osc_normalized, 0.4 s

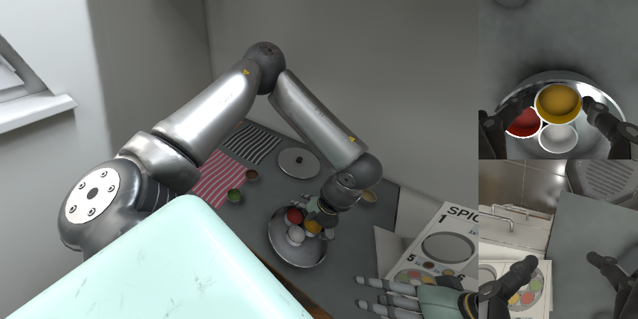R 364 -220 895, 1 0 -100, -42 91 0, 61, tips 0 -35 145, 23 103 129, 0 44 147, -23 103 128. L 431 18 832, 7 -3 -100, -42 -91 0, 53, tips 0 37 145, 23 -103 129, 0 -34 146, -23 -95 135. Base. Head 45 48. Camera 110 55 1388, 47 47 -74, 71 -71 0

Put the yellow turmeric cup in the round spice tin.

[0.000, 0.000, 0.000, 0.000, 0.000, 0.000, 0.03, 0.000, 0.000, 0.000, 0.000, 0.000, 0.000, 0.000, 0.000, 0.000, 0.000, 0.000, 0.000, -0.002, -0.002, -0.043, 0.000, 0.000, 0.000, 0.38, 0.000, 0.000, 0.000, 0.000, 0.000, 0.000, 0.000, 0.000, 0.000, 0.000, 0.000, 0.000, 0.000, 0.000, 0.000, 0.000, 0.000]
